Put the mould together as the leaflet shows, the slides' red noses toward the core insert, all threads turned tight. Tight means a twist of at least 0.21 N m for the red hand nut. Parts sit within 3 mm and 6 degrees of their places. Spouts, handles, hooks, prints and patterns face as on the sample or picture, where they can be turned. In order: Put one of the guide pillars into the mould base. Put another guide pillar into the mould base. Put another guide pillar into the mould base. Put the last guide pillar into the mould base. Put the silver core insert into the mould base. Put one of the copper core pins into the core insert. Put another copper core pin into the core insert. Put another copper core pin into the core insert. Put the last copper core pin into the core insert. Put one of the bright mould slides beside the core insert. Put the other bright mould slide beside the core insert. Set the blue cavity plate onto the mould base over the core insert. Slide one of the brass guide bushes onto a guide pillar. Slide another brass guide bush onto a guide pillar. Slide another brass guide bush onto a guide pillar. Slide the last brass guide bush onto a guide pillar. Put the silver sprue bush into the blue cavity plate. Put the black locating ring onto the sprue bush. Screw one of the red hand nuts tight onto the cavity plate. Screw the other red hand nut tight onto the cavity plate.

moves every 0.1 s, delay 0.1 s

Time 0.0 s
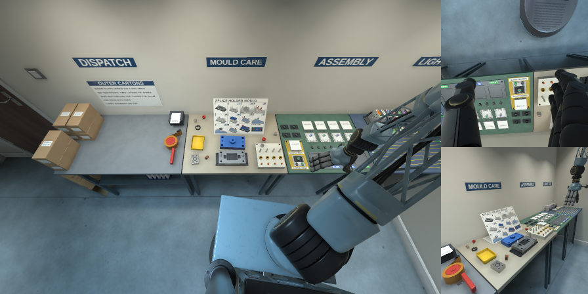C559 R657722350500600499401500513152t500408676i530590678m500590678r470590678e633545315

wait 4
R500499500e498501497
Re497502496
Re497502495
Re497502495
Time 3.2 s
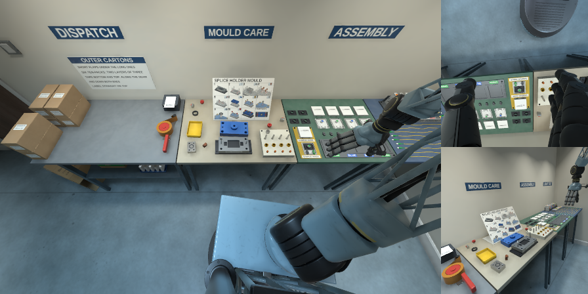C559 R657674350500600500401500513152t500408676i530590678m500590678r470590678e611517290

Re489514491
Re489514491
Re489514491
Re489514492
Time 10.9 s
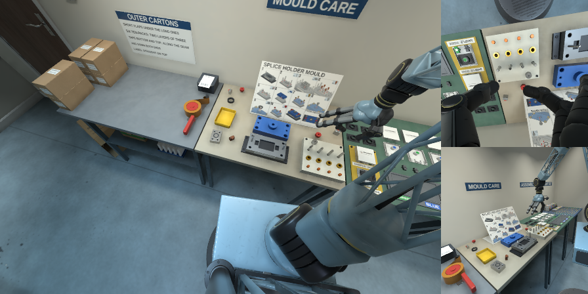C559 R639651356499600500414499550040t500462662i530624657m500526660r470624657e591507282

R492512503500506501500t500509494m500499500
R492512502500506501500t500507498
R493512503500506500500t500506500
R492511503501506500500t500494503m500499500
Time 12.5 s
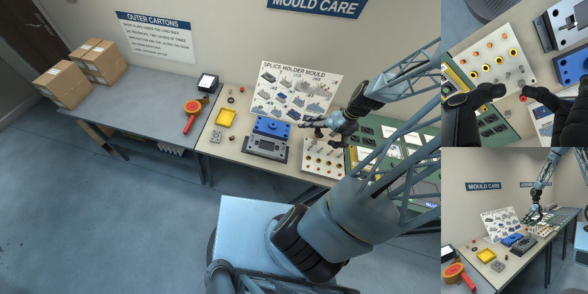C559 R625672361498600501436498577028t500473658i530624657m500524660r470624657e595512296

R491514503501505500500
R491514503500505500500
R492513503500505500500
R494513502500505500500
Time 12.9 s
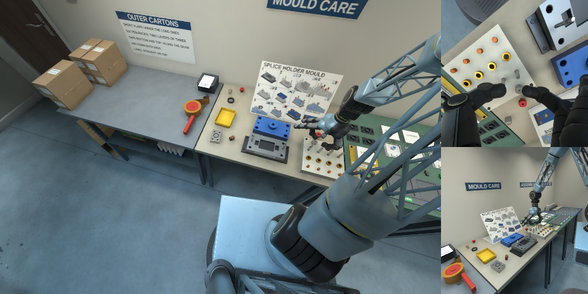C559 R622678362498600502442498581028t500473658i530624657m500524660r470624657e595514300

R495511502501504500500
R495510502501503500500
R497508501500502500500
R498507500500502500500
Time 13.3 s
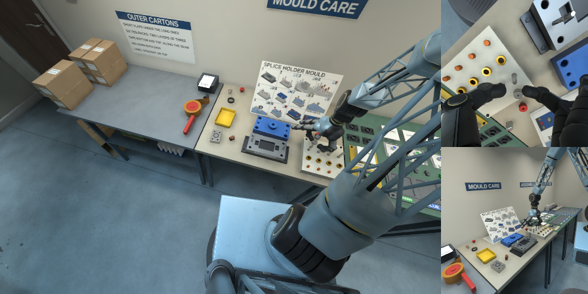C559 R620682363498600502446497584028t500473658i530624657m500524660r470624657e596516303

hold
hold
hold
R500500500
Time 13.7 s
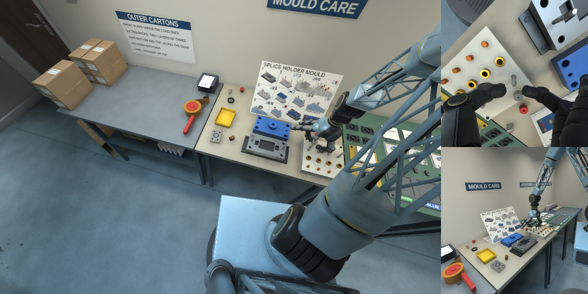C559 R620683363498600502446497584028t500473658i530624657m500524660r470624657e596516304

R500501501t500501500m500498500
R500506502t500504500m500495500
R501512502
R501516502500499500500t500505499m500495500
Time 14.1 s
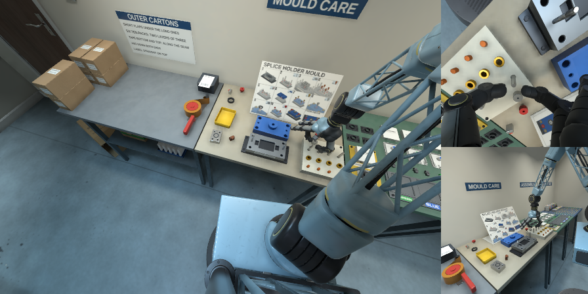C559 R620685364498600502446497584022t500475658i530624657m500521660r470624657e597518306

R501516501t500504499m500495500
R500512500m500495500
R500509500t500503500m500495500
R499505500t500504500m500495500
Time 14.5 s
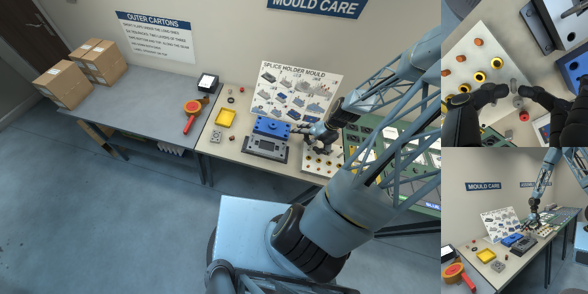C559 R621691364498600502446497584013t500478658i530624657m500515660r470624657e600521310

Rt500504500m500495500
Rt500504500m500495500
R500499500t500503498i500499501m500495497r500499501
R500496500t500509494i500494505m500484490r500494505
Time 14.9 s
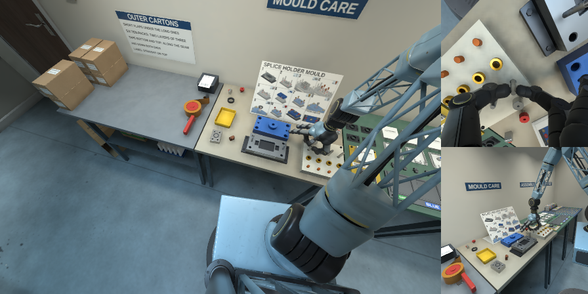C559 R620691364498600502446497584008t500481659i530624657m500512661r470624657e600521310

R500492500t500515490i500493506m500475482r500493506
R500486500t500516489i500492506m500474480r500492506
R500482500t500518490i500492506m500473481r500492506
R500480500i500492506r500492506
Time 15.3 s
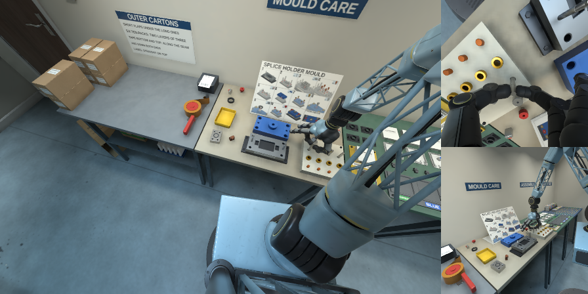C559 R620686364498600503446497584005t500482657i530616664m500511659r470616664e598518307

R499478500t500517490i500492505r500492505
R490476503i500492505r500492505
R478475506i500492505r500492505
R463480510i500492505r500492505
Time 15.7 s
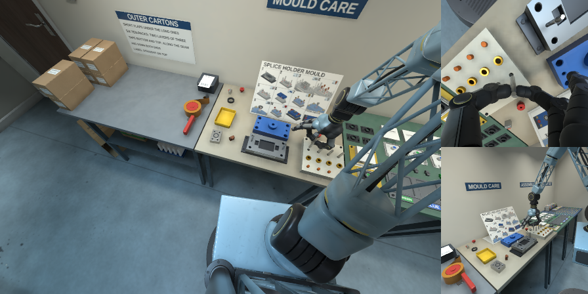C559 R616676365498600503446497584005t500483657i530606670m500511659r470606670e591513301

R454488512i500492505r500492505
R450495513i500492504r500492504
R449498513
R449499513
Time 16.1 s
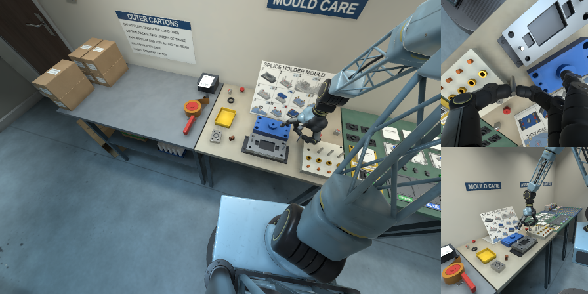C559 R596673370499600502446497584005t500483657i530597675m500511659r470597675e581511301

R449499513i500497501r500497501
R449499513
R450500513
R450500513
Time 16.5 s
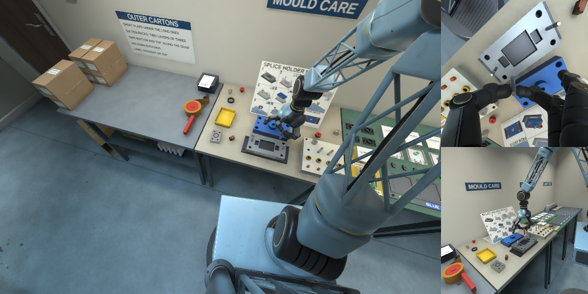C559 R575673376499600502446498584005t500483657i530594676m500511659r470594676e573511305

R449500513
R449502513500500501500
R451506512
R461511510
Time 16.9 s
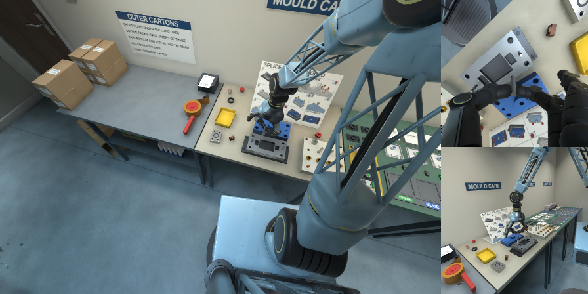C559 R554674381499600502446498584005t500483657i530594676m500511659r470594676e565513310

R472513507
R486510503
hold
hold
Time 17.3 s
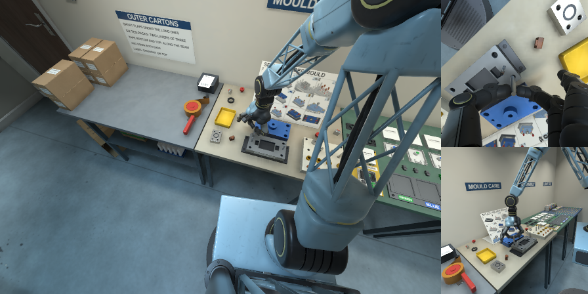C559 R547678383499600502446497584005t500483657i530594676m500511659r470594676e562515315

hold
R502502501501500501500
R504505502502500502500
R504507501
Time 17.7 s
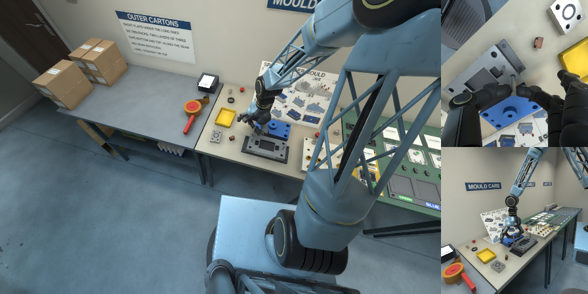C559 R547679383497600504446495584005t500483657i530594676m500511659r470594676e563515315

R502508500
R499509500
R499509500
hold
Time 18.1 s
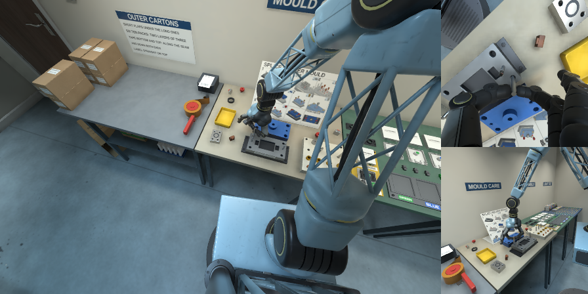C559 R548682383497600504446495584005t500483657i530594676m500511659r470594676e563517318

R500505500
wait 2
R501503500t500508496m500484492
R501501500t500500501m500499500
R500500500t500499500
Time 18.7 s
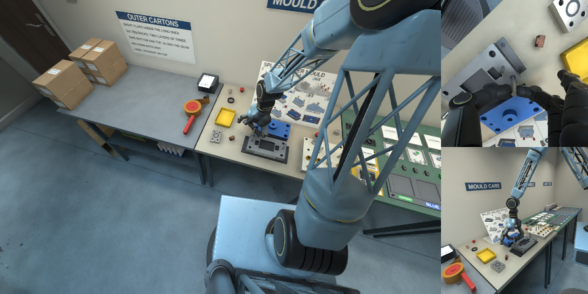C559 R548682383497600504446495584005t500483657i530594676m500511659r470594676e563517318

R500496500m500501500
R500485500t500499499
R500475500t500499499m500500499
R500479499t500496499m500503499
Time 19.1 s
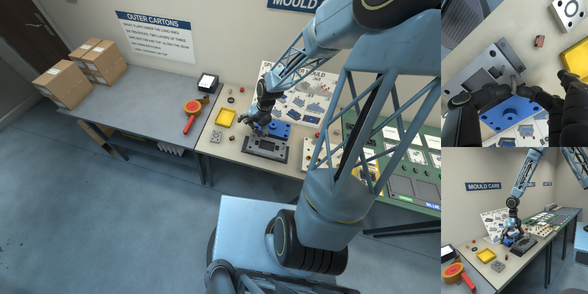C559 R548678383497600504446495584009t500481657i530594676m500513660r470594676e563514313

Rt500497500i500513494m500506500r500513494
Rt500498501i500517491r500517491
Rt500500501i500517490r500517490
Rt500503501i500521485m500498500r500521485
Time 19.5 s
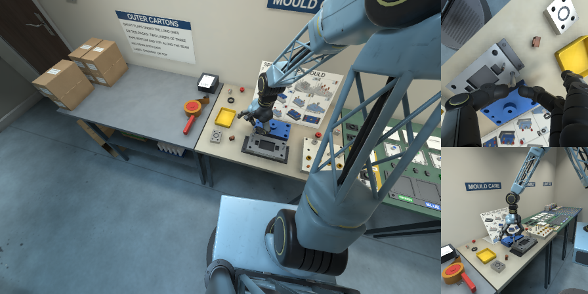C559 R548674383497600504446495584017t500478657i530607670m500518660r470607670e563513311

R501501501498500499500t500506501m500496501
R501502501497500498500
R500503501t500505500m500495500
R500503500t500504500m500495500
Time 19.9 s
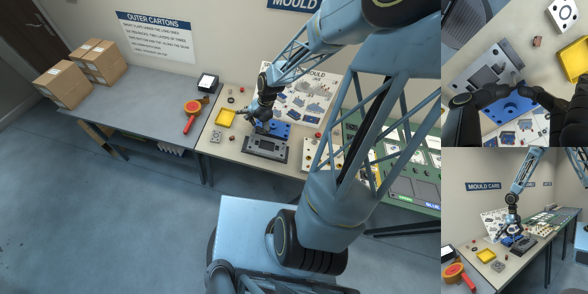C559 R548675383498600501446498584008t500483658i530624657m500514660r470624657e563514313

R500503500t500503500m500495500
R500504500t500504500m500495500
R499508500t500504500m500495500
R500513500t500504500
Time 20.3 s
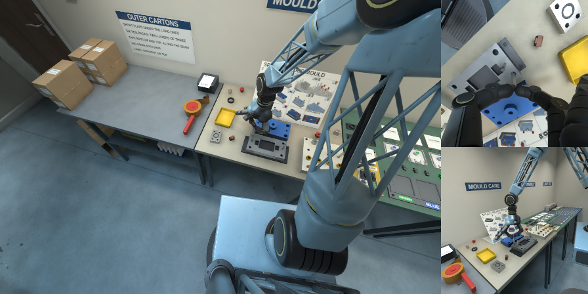C559 R548676384498600502446498584000t500487658i530625657m500510661r470625657e563515315

R500517500t500503501m500499499
R500519500
R500520499
R501521498t500496505m500497498
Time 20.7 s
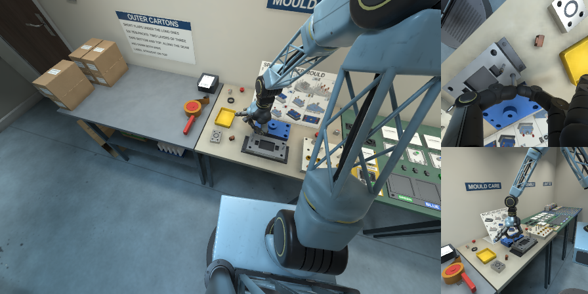C559 R548680384498600502446498584000t500493653i530625657m500514662r470625657e562517318

R501522498t500499503i500498501m500484492r500498501
R500524499t500505500i500495504m500473483r500495504
R500523499t500509499i500493506m500465476r500493506
Ri500492506m500465478r500492506
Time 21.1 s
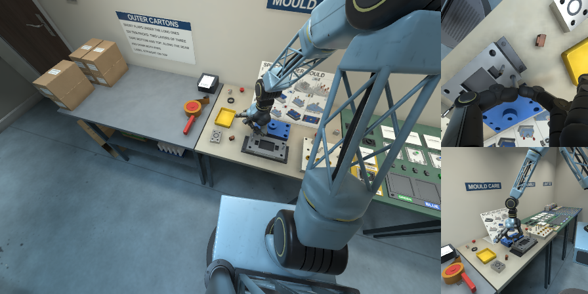C559 R548683385498600503446496584000t500495645i530620660m500515659r470620660e563518320

Rt500507505i500492506r500492506
Rt500503508i500492506m500471480r500492506
Ri500492505r500492505
R499515497i500492505m500471479r500492505
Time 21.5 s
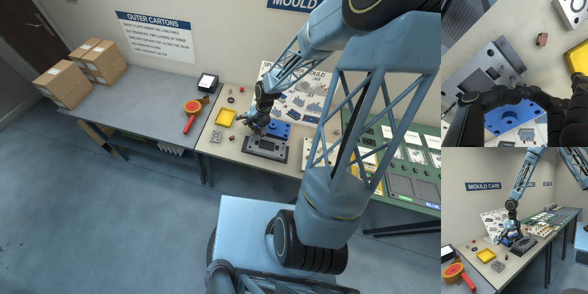C559 R548684385498600502446497584000t500500642i530612667m500510659r470612667e563519321

R499518497i500492505r500492505
R499518497i500492505r500492505
Ri500492505r500492505
Ri500494503r500494503
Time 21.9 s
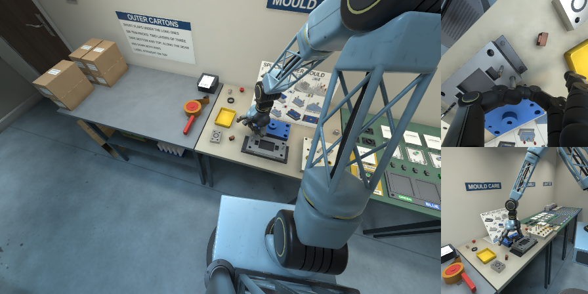C559 R548685385498600502446497584000t500500642i530602673m500510659r470602673e563519322

hold
R499515497t500502506i500499500r500499500
R499500497t500495510i500507496m500480486r500507496
R499485497t500485512i500517490m500499496r500517490
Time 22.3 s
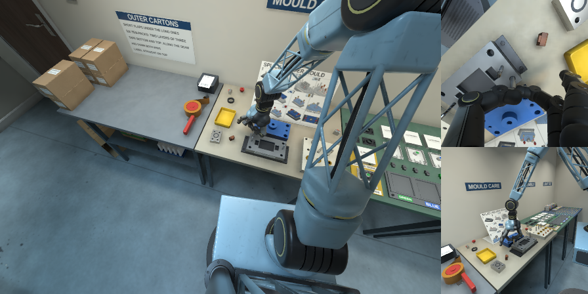C559 R548684384498600502446497584000t500500643i530599675m500509660r470599675e563519321

R499477497t500477514i500516490m500513499r500516490
R502475498t500477513i500516489m500515499r500516489
R513477497t500481511i500514489r500514489
R525478494t500490504
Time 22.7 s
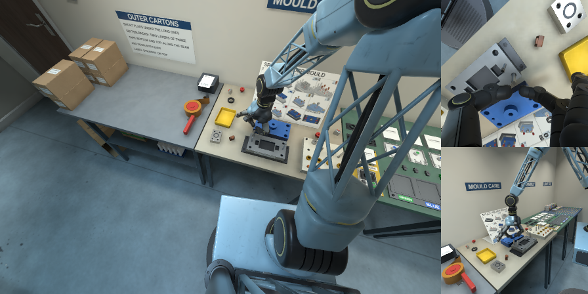C559 R550675383499600502446498584020t500479656i530619662m500522660r470619662e564514312

R538484489
R547494487t500497500
R551502486
R552504486
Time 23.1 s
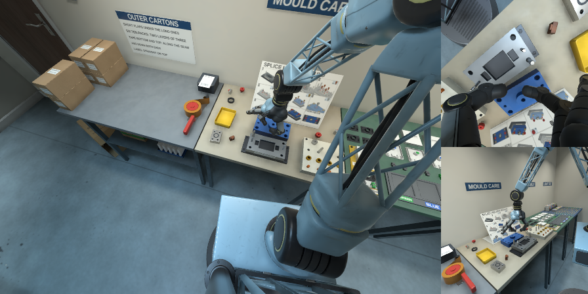C559 R568671378498600502446497584027t500474657i530624657m500524660r470624657e570511305

R551505485
R551505486
R551505486
R552505486500501499500
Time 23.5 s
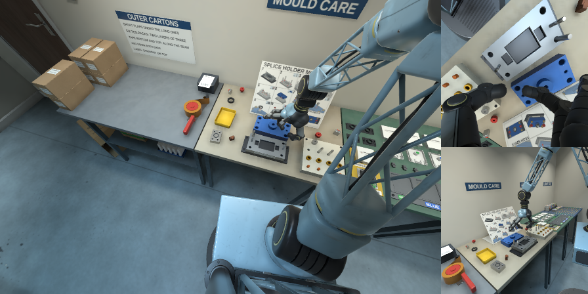C559 R589673372498600502446497584028t500473657i530624657m500524660r470625657e579511303

R551506486
R551506486
R551506486
R551506485
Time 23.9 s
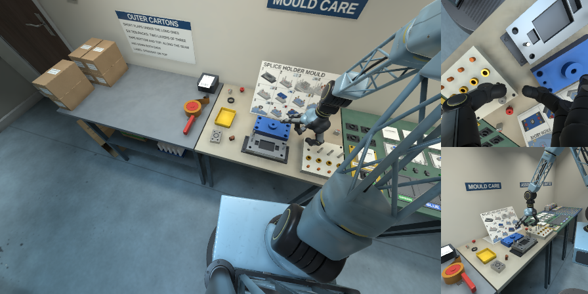C559 R610675366498600502446498584028t500473657i530625657m500524660r470625657e588513301

R550508485501500500500
R548511486
R540515489
R528516493
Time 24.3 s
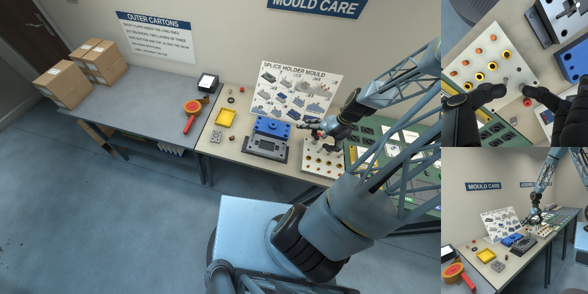C559 R629680361497600503446496584028t500473658i530625657m500524660r470625657e599516301

R514511497
hold
hold
R499500500
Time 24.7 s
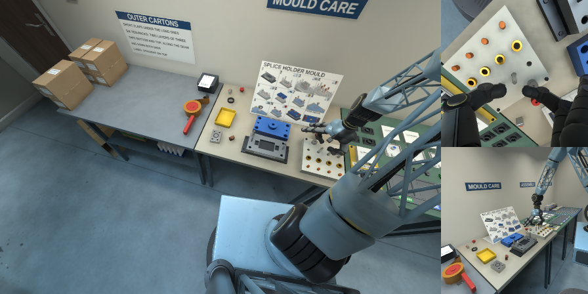C559 R633682360498600503446497584028t500473658i530625657m500524660r470625657e603518302

R500502500t500503500m500498500
R498507499500500499500t500506500m500495500
R497512500
R497515500m500495500
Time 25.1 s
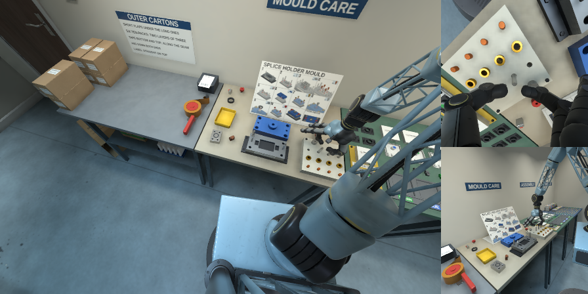C559 R633685360499600503446497584020t500477657i530625657m500521660r470625657e603519304

R499516500t500503500m500495500
R499514500m500495500
R500510500t500503500m500495500
Rt500504500m500495500
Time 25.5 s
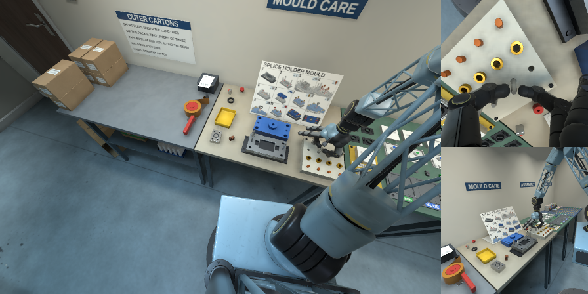C559 R632691360499600502446497584012t500480658i530625657m500515660r470625657e605522307

Rt500504500m500495500
Rt500499500m500499500
Rt500505496i500497503m500489493r500497503
R499497500t500512492i500493506m500479486r500493506
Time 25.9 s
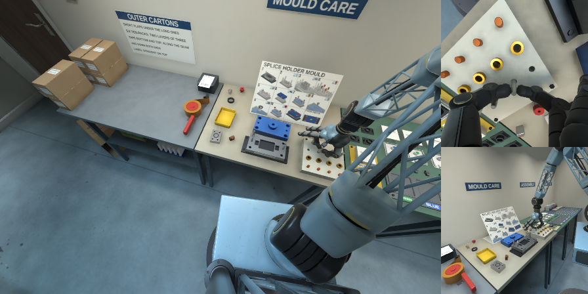C559 R632691360499600503446497584008t500481658i530624657m500513660r470624657e605522307

R499492500t500517489m500473481
R500486500i500492506m500475483r500492506
R500482500t500517490i500492506m500474482r500492506
R500479500i500492506r500492506
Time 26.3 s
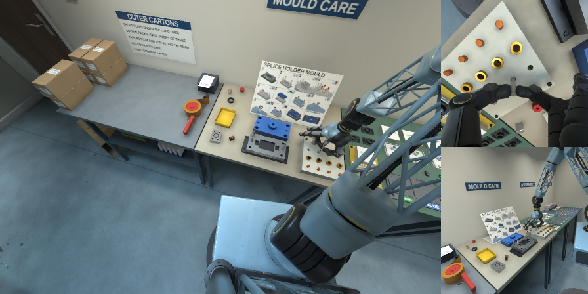C559 R632686360499600503446497584005t500483657i530615665m500511659r470615665e603519304

R498478500i500492505r500492505
R488476504i500492505r500492505
R476475508i500492505r500492505
R462480513i500492505r500492505
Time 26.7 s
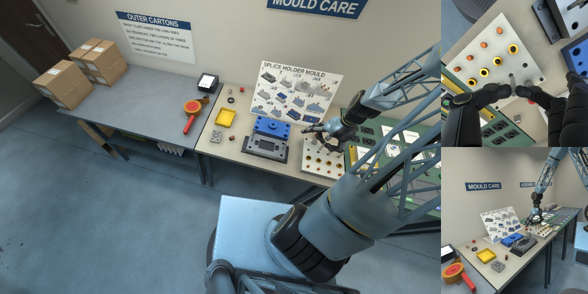C559 R626675362499600503446497584005t500483657i530604672m500512659r470604672e596514299

R452488516
R448496518
R447498517
R446500514
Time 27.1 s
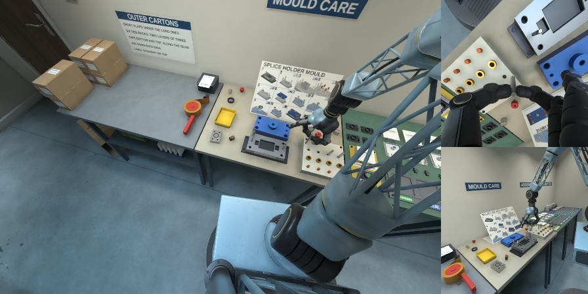C559 R607673368499600503446497584005t500483657i530600675m500512659r470600675e586512300

R445500511
R445500508
R446500505
R446500500
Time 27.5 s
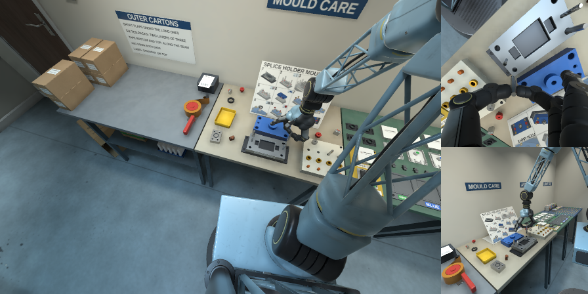C559 R584673372499600502446498584005t500483657i530600675m500512659r470600675e576511303

R445500497
R445500493
R445501490
R446502489
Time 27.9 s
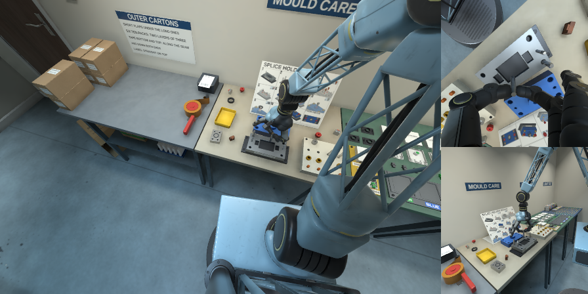C559 R561674369500600503446498584005t500483657i530600675m500512659r470600675e566509302

R448505489
R458511491
R470514493
R484510496
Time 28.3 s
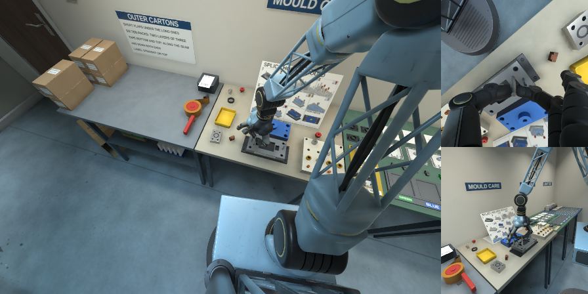C559 R544677365500600503446497584005t500483657i530600675m500512659r470600675e559510305

hold
R500500500
hold
hold
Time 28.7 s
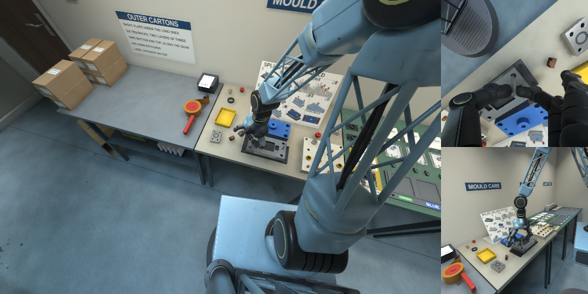C559 R542679365499600503446497584005t500483657i530600675m500512659r470600675e558510306

hold
R500502500
R500504500501500501500
R500506500
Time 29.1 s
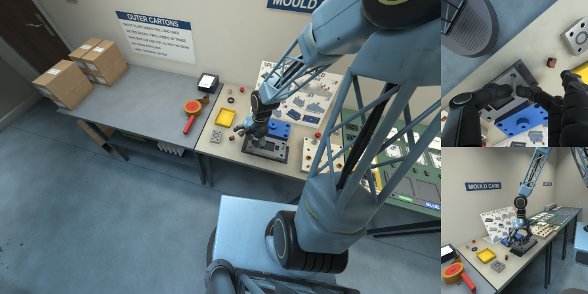C559 R542679365499600503446497584005t500483657i530600675m500512659r470600675e558511306

R500507500
R500508500
R500509500
hold
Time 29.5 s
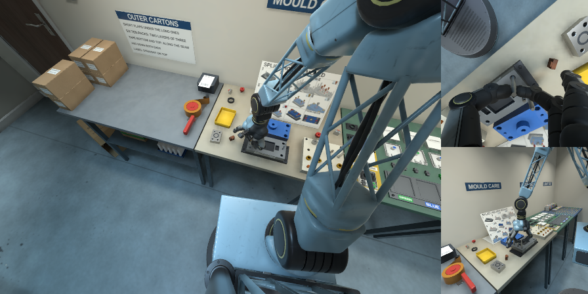C559 R542682365498600504446496584005t500483656i530600675m500512659r470600675e558512309

R500506500
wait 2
R501503500t500512494m500479488
R501501500t500504498m500492496
R501500500t500499500m500499500
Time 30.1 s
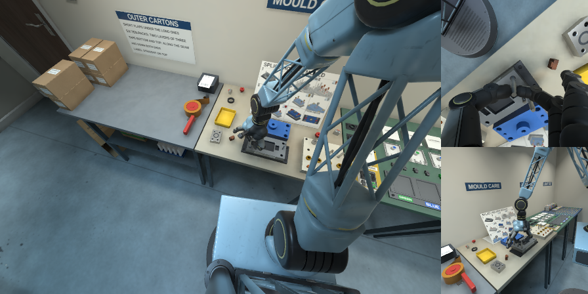C559 R542682365498600504446496584005t500483656i530600675m500512659r470600675e558512309

R501496500m500501500
R500485499t500499500
R500474499m500500499
R500479500t500497499m500502499
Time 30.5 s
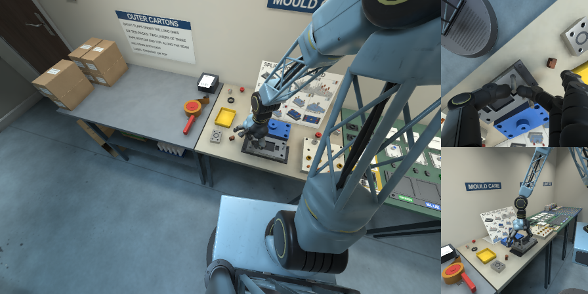C559 R542676365498600504446496584009t500481657i530600675m500513659r470600675e559509303

R500492500t500497500i500510494m500505500r500510494
R500501501500500500500t500498501i500514491m500505501r500514491
Ri500515490r500515490
Ri500514490r500514490
